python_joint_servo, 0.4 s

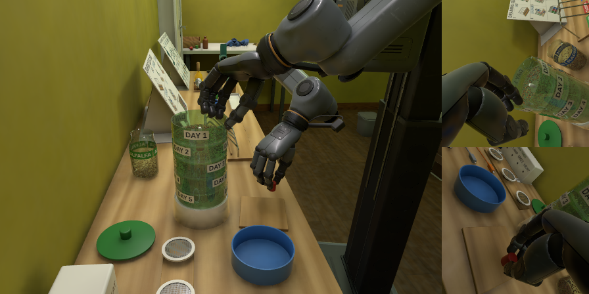R joints 63 -11 -98 83 17 -70 82, 317 321 875, 8 -1 -100, 74 67 5, 11, tips 17 34 124, 25 62 125, 6 60 123, -13 56 121. L joints 43 137 -86 132 25 21 31, 428 428 1072, 40 14 -90, -63 75 -17, 23, tips 17 -27 123, 25 -66 124, 6 -67 124, -14 -66 121. Torso joints 723. Base. Camera 384 983 1273, 8 -90 -43, -100 -9 1
right.servo_j([1.097, -0.187, -1.711, 1.452, 0.304, -1.220, 1.436])
right.gripper.move(0.011)
right.move_thumb(0.017, 0.034, 0.124)
right.move_index(0.025, 0.062, 0.125)
right.move_middle(0.006, 0.060, 0.123)
right.move_ring(-0.013, 0.056, 0.121)
left.servo_j([0.745, 2.383, -1.498, 2.295, 0.445, 0.359, 0.547])
left.gripper.move(0.023)
left.move_thumb(0.017, -0.027, 0.123)
left.move_index(0.025, -0.066, 0.124)
left.move_middle(0.006, -0.067, 0.124)
left.move_ring(-0.014, -0.066, 0.121)
torso.move(0.723)
base.move(0.000, 0.000, 0.000)

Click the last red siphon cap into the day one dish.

right.servo_j([1.473, -0.095, -1.625, 1.626, 0.607, -1.214, 1.499])
right.gripper.move(0.000)
right.move_thumb(0.018, 0.037, 0.123)
right.move_index(0.025, 0.058, 0.124)
right.move_middle(0.006, 0.061, 0.124)
left.servo_j([0.809, 2.354, -1.648, 2.266, 0.628, 0.354, 0.571])
left.gripper.move(0.024)
left.move_ring(-0.014, -0.067, 0.121)
